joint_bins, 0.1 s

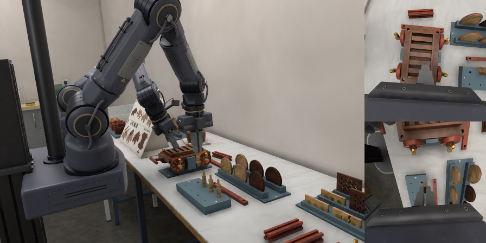R joints 11 33 24 114 -46 49 -44, 410 -166 139, 1 0 -100, 100 0 1, 5. L joints -3 54 41 122 -97 59 112, 400 3 115, 41 -1 -91, -1 -100 0, 0. Torso joints 563. Base. Camera -44 -1048 440, 41 89 -20, 90 -43 -8

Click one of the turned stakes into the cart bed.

119 135 129 114 131 136 131 1 128 128 128 128 128 128 128 1 128 128 128 128
